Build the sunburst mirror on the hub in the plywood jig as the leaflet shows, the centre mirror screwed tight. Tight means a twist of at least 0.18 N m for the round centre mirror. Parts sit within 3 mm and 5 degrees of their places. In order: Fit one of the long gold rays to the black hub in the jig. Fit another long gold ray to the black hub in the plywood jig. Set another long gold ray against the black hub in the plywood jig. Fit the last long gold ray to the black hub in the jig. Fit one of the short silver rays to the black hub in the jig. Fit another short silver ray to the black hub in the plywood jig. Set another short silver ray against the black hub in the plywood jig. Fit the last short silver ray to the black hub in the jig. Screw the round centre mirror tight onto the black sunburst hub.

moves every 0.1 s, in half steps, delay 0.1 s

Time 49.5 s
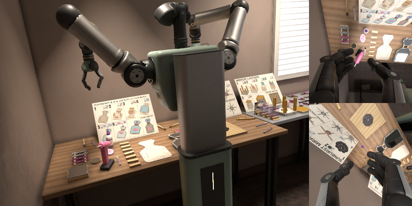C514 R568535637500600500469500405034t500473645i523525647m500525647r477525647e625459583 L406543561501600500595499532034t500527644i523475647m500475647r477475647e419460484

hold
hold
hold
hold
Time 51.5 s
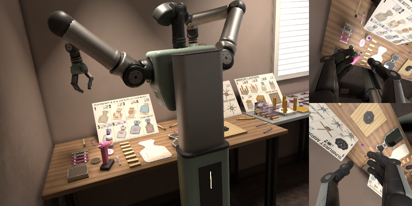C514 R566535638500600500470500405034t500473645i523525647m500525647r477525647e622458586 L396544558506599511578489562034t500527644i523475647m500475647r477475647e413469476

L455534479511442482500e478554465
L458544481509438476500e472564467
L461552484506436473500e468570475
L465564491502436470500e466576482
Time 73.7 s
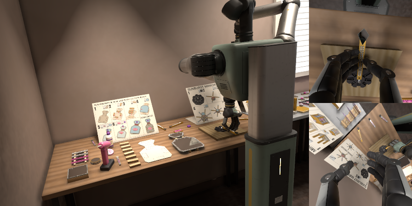C514 R650535653500600500470500405034t500473645i523525647m500525647r477525647e705459600 L609637583500600499406500467008t500514644i523489646m500489646r477489646e548532605

L499508498
L499508496
L499508496
L499508498
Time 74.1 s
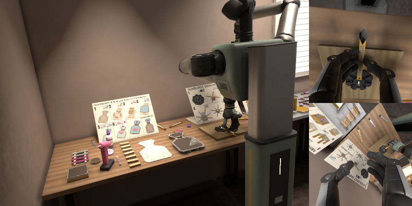C514 R650535653500600500470500405034t500473645i523525647m500525647r477525647e705459600 L609639583500600498406499467008t500514644i523489646m500489646r477489646e548533605

hold
L499502498
hold
hold
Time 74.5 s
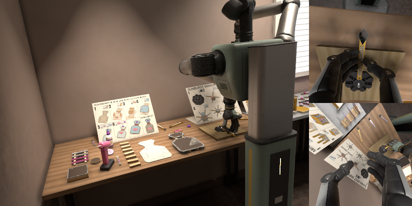C514 R650535653500600500470500405034t500473645i523525647m500525647r477525647e705459600 L609641583500600498406499467008t500514644i523489646m500489646r477489646e548534605

L499498498t500483493i500510496m500510496r500509497
L499496498t500494498i500504499m500503499r500503499
L499496498t500501500i500499500m500499500r500499500
L499496498
Li500499500m500499500r500499500
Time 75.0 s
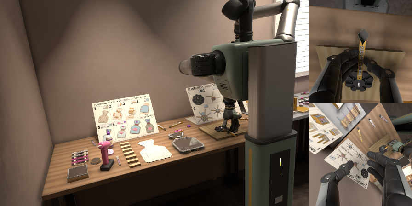C514 R650535653500600500470500405034t500473645i523525647m500525647r477525647e705459600 L609640583500600498406499467009t500515645i523488646m500488646r477488646e548534605

Lt500500499i500499500m500499500
Lt500502500i500497500m500497500r500497500
Lt500506500i500493500m500494500r500494500
Lt500506500m500494500r500494500
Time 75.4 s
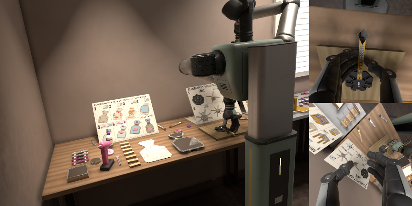C514 R650535653500600500470500405034t500473645i523525647m500525647r477525647e705459600 L609640584500600498406499467013t500517644i523486647m500486646r477487646e548534605

Lt500504500
R499500496 L499496496t500501500r500497500
R501510496 L497488497
R503524495500498500500 L494476502t500502500i500498500m500497500r500497500
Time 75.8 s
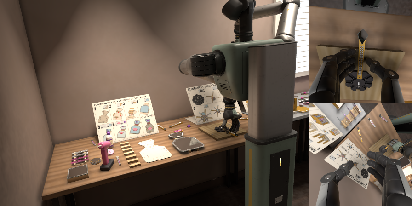C514 R650535653500600500470500405034t500473645i523525647m500525647r477525647e705459600 L609640583500600498406499467024t500522644i523480647m500481646r477481646e548534605

R504548494500496500500 L479462511i500498500
R509570495500496500500e529546537 L459454522500498500500i500498500
R511588494500494500500e534558544 L437466538
R513600494500494500500e534568545 L418486551500496500500
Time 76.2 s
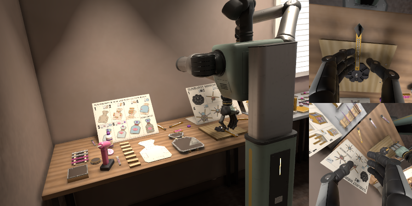C514 R651543652500600500472500404034t500473645i523525647m500525647r477525647e709464604 L606634585500600499406499466027t500523645i523478647m500478646r477478646e542528605

R513602494502494499500e529564541 L410496553500496500500e408474472
R515604493502494499500e522560535 L408500554500496500500e413476468
R514602491502492499500e520566535 L411498555502496499500
R516604490500492500500e518570536 L410500553500494500500
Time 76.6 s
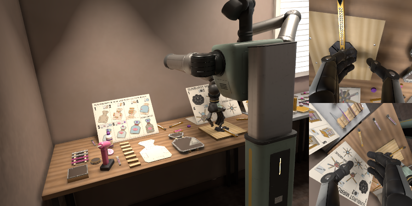C514 R654565652500600500476500403034t500473645i523525647m500525647r477525647e716478612 L588631597500600498407500464028t500524645i523478647m500478646r477478646e523522599

R515604495501494502500e517570532 L409498556
R515604495503494501500e515578531 L411500555501496502500
R515606493502494499500e512580530 L409498556503496501500
R515604493502492499500e508580525 L409498556502494499500
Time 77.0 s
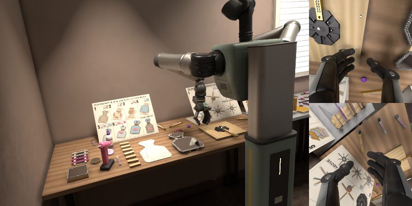C514 R657588651500600500481500402034t500473645i523525647m500525647r477525647e720494619 L569631609500600498408500461028t500524645i523478647m500478646r477478646e508518591

R515602493502492499500e508574518 L411500555
R515602493500494500500e504574518 L410500553500496500500
R515598495500494500500e504576513 L411498555501496502500
R515590495503494501500e508572504 L412498557503494501500
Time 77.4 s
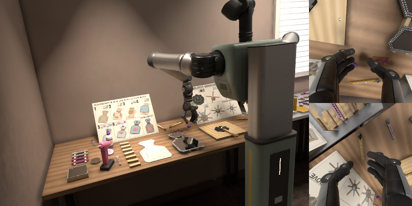C514 R661614650500600499488499401034t500473645i523525647m500525647r477525647e722510624 L547631623500600499409500458029t500524645i523478647m500478646r477478646e500517584

R511574496503496501500e501554504 L411500555
R507556496 L408498554500496500500
R503538497502498499500 L412498553500496500500
R501524497 L419502548501496502500
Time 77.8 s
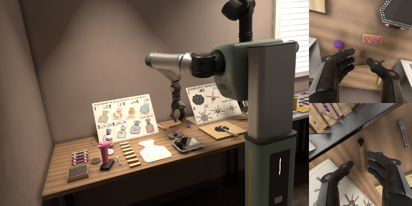C514 R663629650500600500491500400034t500473645i523525647m500525647r477525647e723522625 L530631634500600500411500455029t500524645i523478647m500478646r477478646e497516582

R499510498 L432504544503496501500e504526507
L450508532
L468512517
L485512507
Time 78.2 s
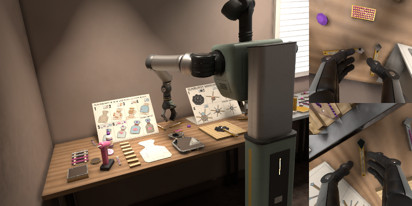C514 R664634650500600500491500400034t500473645i523525647m500525647r477525647e722523625 L512632645500600499412500452029t500524645i523478647m500478646r477478646e497521583

L496510499
L499502498500498500500
L499498498
hold
